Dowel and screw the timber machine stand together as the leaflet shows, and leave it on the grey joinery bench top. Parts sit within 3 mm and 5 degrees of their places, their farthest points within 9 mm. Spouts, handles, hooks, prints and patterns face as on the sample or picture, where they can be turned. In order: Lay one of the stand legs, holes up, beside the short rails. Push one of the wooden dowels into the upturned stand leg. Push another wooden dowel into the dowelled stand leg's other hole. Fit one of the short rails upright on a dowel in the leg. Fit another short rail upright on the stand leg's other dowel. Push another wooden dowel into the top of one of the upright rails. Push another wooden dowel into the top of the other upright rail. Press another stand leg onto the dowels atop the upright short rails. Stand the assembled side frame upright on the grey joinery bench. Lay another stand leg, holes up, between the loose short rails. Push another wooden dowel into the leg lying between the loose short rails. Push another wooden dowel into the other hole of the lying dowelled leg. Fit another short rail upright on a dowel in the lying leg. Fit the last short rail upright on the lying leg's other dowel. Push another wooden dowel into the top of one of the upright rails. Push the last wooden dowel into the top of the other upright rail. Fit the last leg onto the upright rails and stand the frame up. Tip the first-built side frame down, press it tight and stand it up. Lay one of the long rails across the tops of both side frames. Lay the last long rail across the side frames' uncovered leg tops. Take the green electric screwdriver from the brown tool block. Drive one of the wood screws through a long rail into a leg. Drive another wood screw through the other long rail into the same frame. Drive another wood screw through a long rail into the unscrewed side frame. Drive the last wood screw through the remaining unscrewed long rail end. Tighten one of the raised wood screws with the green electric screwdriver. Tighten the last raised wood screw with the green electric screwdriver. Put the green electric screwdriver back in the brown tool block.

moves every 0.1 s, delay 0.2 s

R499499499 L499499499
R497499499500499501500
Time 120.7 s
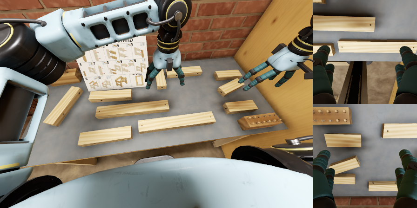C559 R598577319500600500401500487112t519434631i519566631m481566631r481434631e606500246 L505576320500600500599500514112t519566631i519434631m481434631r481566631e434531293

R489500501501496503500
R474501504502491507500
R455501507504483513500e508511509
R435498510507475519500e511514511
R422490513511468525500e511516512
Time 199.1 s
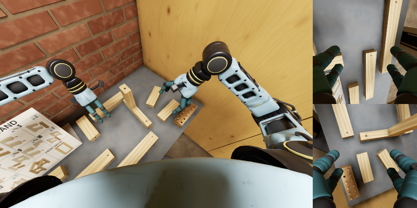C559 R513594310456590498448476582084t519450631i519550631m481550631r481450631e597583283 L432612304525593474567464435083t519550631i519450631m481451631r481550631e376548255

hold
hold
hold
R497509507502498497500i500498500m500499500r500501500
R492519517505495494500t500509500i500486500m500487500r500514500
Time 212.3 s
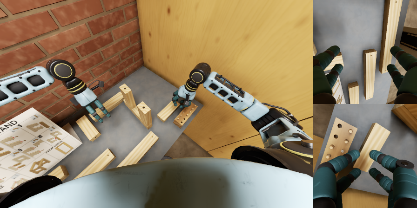C559 R532630327482598503404482522016t519484631i519516631m481517631r481484631e602585276 L432612304525593474567464435083t519550631i519450631m481451631r481550631e376548255

R525513492520491491500
R523516490520491491500
R520518489520491491500
R514520490519492492500
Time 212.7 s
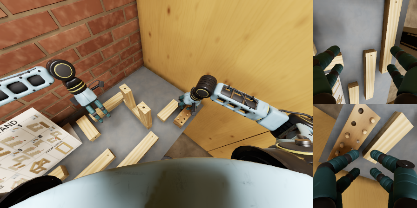C559 R542634326491596525401489507017t519483631i519517631m481517631r481483631e611579268 L432612304525593474567464435083t519550631i519450631m481451631r481550631e376548255

R509520493516493493500
R504514495510495495500
hold
hold
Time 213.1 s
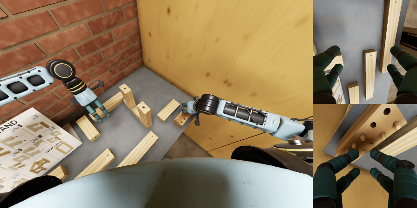C559 R546640324497590543400497497017t519483631i519517631m481517631r481483631e614577263 L432612304525593474567464435083t519550631i519450631m481451631r481550631e376548256

R500500499
hold
hold
hold
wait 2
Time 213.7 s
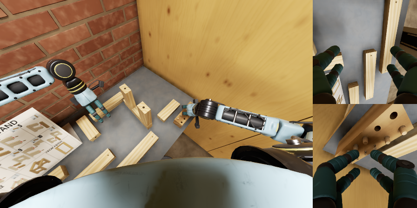C559 R547642323498588547400500495017t519483631i519517631m481517631r481483631e614577262 L432612304525593474567464435083t519550631i519450631m481451631r481550631e376548255

R499500499
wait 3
R501505499
R501510499
R500514499
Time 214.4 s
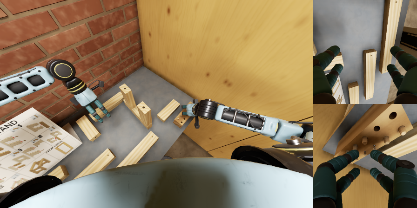C559 R546642323498588547400500495017t519483631i519517631m481517631r481483631e614578262 L432612304525593474567464435083t519550631i519450631m481451631r481550631e376548255

R500514499501500500500
R500514500
R500513499
R501509499
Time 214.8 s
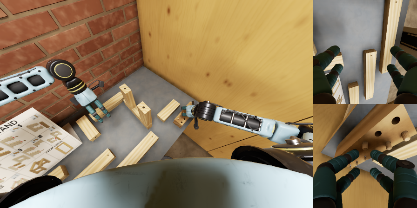C559 R546647323498588547400500495017t519483631i519517631m481517631r481483631e613580261 L432612304525593474567464435083t519550631i519450631m481451631r481550631e376548255

hold
R500501499
Rt500504500i500496500m500496500r500506499
hold
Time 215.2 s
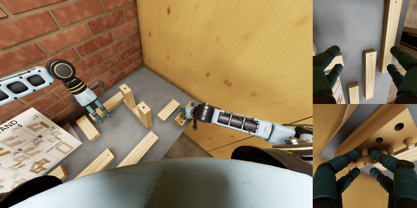C559 R547650323498588547400500495017t519484631i519517631m481517631r481483631e612581261 L432612304525593474567464435083t519550631i519450631m481451631r481550631e376548256

Rm500496500r500505500
Rt500505500i500496500m500496500r500504500
Ri500496500m500496500r500504500
Rt500505500i500496500m500496500r500505500
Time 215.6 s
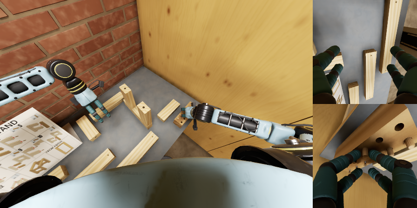C559 R547650323498588547400500495010t519487631i519513631m481513631r481489631e612581261 L432612304525593474567464435083t519550631i519450631m481451631r481550631e376548256

Rt500499500i500501500m500496500r500505500
Rt500499500i500501500m500496500r500504500
Rm500496500r500503500
Rt500501500i500500501r500501500
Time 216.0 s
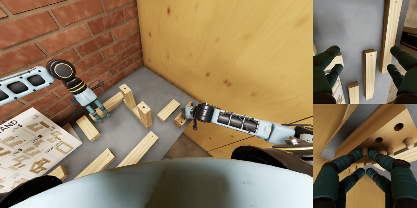C559 R546650324498588547400500495007t518488631i519512631m481509631r481494631e612581261 L432612304525593474567464435083t519550631i519450631m481451631r481550631e376549256

Rt500504499i500495499m500495498r500505498
Rt500506498i500492497m500493496r500508496
hold
Ri500491497m500493497r500509496
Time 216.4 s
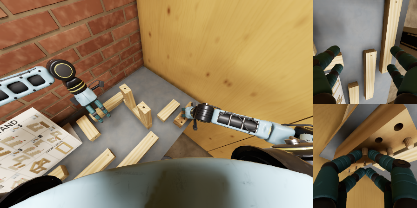C559 R546650323498588547400500495006t518489631i519512631m481507631r481494631e612581261 L432612304525593474567464435083t519550631i519450631m481451631r481550631e376548256

hold
hold
R501493499
R501484499
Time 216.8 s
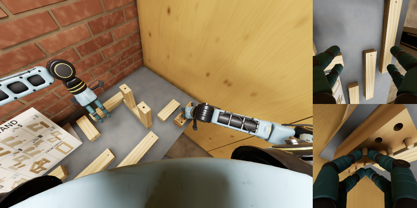C559 R546650323497588547400500495005t518490631i519511631m481507631r481495631e612581261 L432612304525593474567464435083t519550631i519450631m481451631r481550631e376548256

R501475500i500493497m500494497r500506497
R500470500t500503499i500495498m500496498r500504498
R495462501500501502500
R488454503500502503500
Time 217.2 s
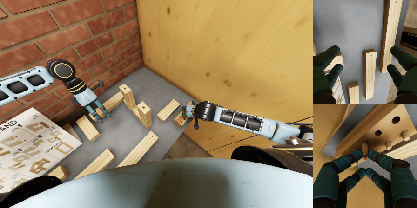C559 R547644323498588547400500495005t518490631i519511631m481507631r481495631e613579261 L432612304525593474567464435083t519550631i519450631m481451631r481550631e376548255

R475451507500503505500
R462453512499503506500i500494498m500495498r500505498
R452458516499501506500t500504498i500493497m500494497r500506497
R447463519498499506500i500492497m500493497r500507497
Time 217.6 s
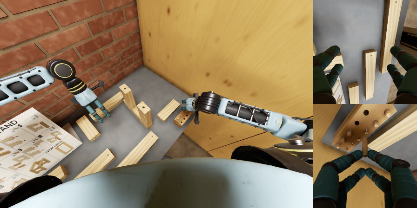C559 R541629325495588547400496498006t518490631i519511631m481508631r481495631e613577265 L432612304525593474567464435083t519550631i519450631m481451631r481550631e376548256

R444467520499496505500t500503499i500495498m500496498r500505498e452521544
R442470521499494503500
R441472520500492501500
R440474520500492500500
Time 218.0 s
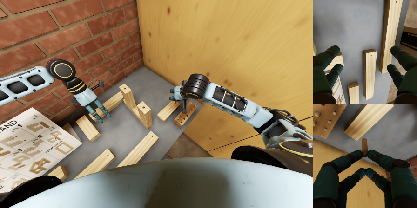C559 R523616332489589545401489496006t518489631i519511631m481508630r481495631e600586277 L432612304525593474567464435083t519550631i519450631m481451631r481550631e376548255

R439476518501492500500
R439477517501492499500
R438478515501492499500t500504499i500494498m500494498r500506498
R437479512501492499500t500505498i500493497m500493497r500507497
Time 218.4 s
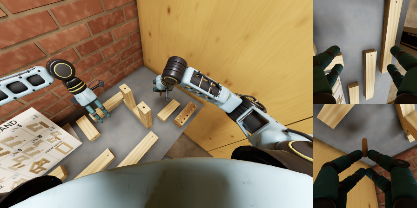C559 R499606340485589543402490486006t518489631i519511631m481508630r481495631e574587295 L432612304525593474567464435083t519550631i519450631m481451631r481550631e376548255

R436480509502492499500i500492497m500492497
R436481505502492499500r500508497
R437483501503493500500
R440487498503493500500
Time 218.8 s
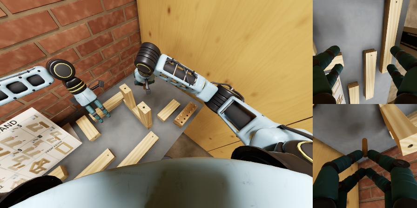C559 R479600343483589542403492478005t518490631i519511631m481507630r481495631e559582301 L432612304525593474567464435083t519550631i519450631m481451631r481550631e377548255

R452493496502494501500
R466498495501496501500
R482501496501498501500
hold
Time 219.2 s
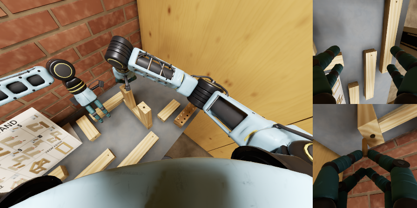C559 R458595343481588543405494469005t518490631i519511631m481508631r481496631e538574303 L433612304525593474567464435083t519550631i519450631m481451631r481550631e377548255

Rt500503499i500494498m500495498r500505498
Ri500495498r500504498
hold
Rt500503499
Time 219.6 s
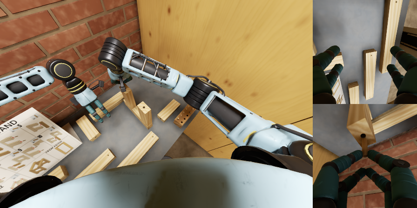C559 R455596342480588543405494469006t518490631i519511631m481508631r481495631e537574302 L432612304525593474567464435083t519550631i519450631m481451631r481550631e377548255

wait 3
R502499499
hold
hold
R502503499501500498500
R501507499502500497500
R501508499
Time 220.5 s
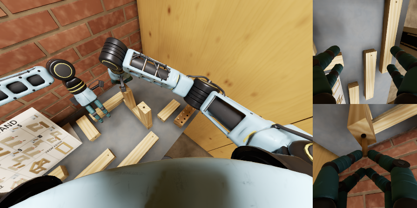C559 R456596342480588543405494469006t518489631i519511631m481508631r481495631e537574302 L432612304525593474567464435083t519550631i519450631m481451631r481550631e377548255

R501507499
R501507498500500499500
R501506499
R501504499
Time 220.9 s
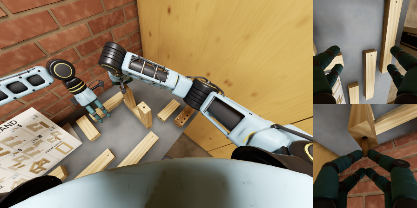C559 R456599343482588545405497469006t518489631i519511631m481508631r481495631e537575302 L433612304525593474567464435083t519550631i519450631m481451631r481550631e377548255

hold
hold
Ri500493497m500494498r500506497
Rt500504499i500492497m500493497
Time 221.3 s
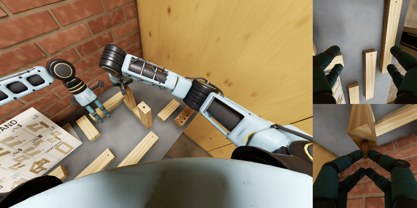C559 R456600342483588544405497469006t518490631i519512631m481508631r481495631e536575302 L432612304525593474567464435083t519550631i519450631m481451631r481550631e377548255

Rt500503499i500494498m500494498r500505498
Rt500501499i500498499m500498499r500502499
Rt500499500i500501500m500501500r500499500
Rt500497500i500504500m500504500r500497500
Rt500495500i500505500m500505500r500495500
Rt500496500
Rt500499500i500501500m500504500r500492500
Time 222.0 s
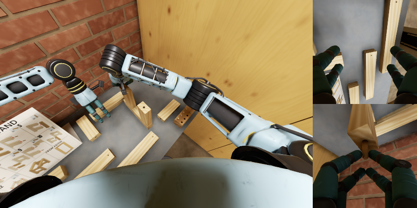C559 R456600342483588544405497469010t518488631i519514631m481510631r481493631e536575302 L433612304525593474567464435083t519550631i519450631m481451631r481550631e377548255

Ri500499500r500494500
hold
Rm500501500
Rt500499500
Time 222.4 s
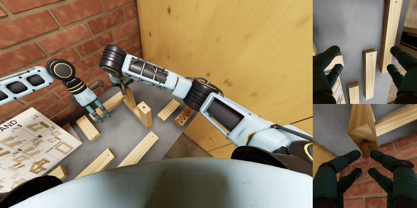C559 R456600342483588544405497469014t518486631i519515631m481515631r481485631e536575302 L432612304525593474567464435083t519550631i519450631m481451631r481550631e377548255

R502494499
R502488498
R501484498
R501484498
R501489499
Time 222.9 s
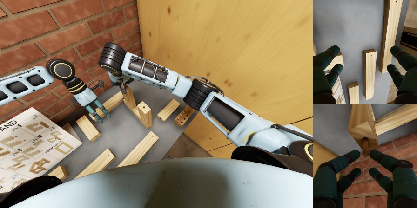C559 R456597342483588545405497469014t518485631i519515631m481515631r481485631e536574302 L432612304525593474567464435083t519550631i519450631m481451631r481550631e377548255

hold
hold
Rt500505500i500495500m500495500r500505500
hold
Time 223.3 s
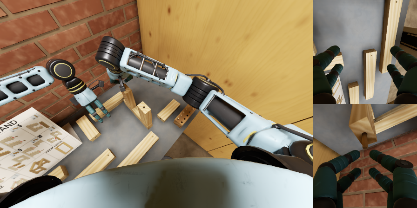C559 R456595342483588544405497469014t518485631i519515631m481515631r481485631e535573302 L432612304525593474567464435083t519550631i519450631m481451631r481550631e377548255

Ri500495500m500495500r500505500
Rt500505500i500495500m500495500r500505500
Rt500505500i500495500m500495500r500505500
Rt500505500i500495500m500495500r500505500
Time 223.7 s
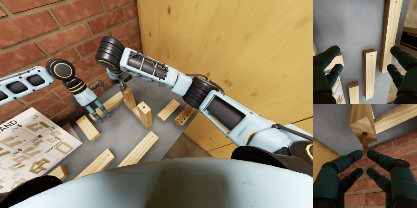C559 R456595342483588544405497469004t518490631i519510631m481509631r481490631e535573302 L433612304525593474567464435083t519550631i519450631m481451631r481550631e377548255

Rt500501499i500499499m500498499r500502499
Rt500506497i500490495m500490495r500510495
Rt500513493i500480489m500480488r500521488
R501503499t500514493i500478488m500478487r500523487
R501506499t500507497i500488495m500488494r500513494
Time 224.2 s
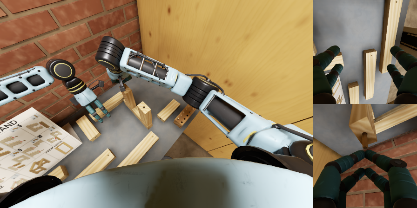C559 R456595342483588544405497469000t518494630i519506630m481506631r481494631e535573302 L432612304525593474567464435083t519550631i519450631m481451631r481550631e377548255

R501509499t500501500i500497499m500496499r500504499
R501510499m500497499
R501510499i500497498r500504498
R502511499t500508496i500488494m500486493r500514493
